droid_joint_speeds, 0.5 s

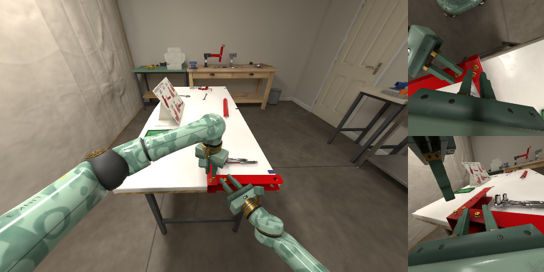R joints 13 27 -35 108 -38 -12 -113, 534 -91 63, 87 50 -1, 50 -87 1, 29. L joints 86 2 -77 70 113 -119 73, 534 -27 109, 0 -1 -100, 54 84 -1, 17. Torso joints 279. Base. Head 0 35. Camera 178 0 531, 82 0 -57, 0 -100 0

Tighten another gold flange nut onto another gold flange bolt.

[0.00, 0.02, 0.00, 0.02, 0.02, -0.01, 0.01, 0.82, 0.00, 0.00, 0.00, 0.00, 0.00, 0.00, 0.00, 0.84, 0.000, 0.000, 0.000, 0.000, 0.00, 0.00]
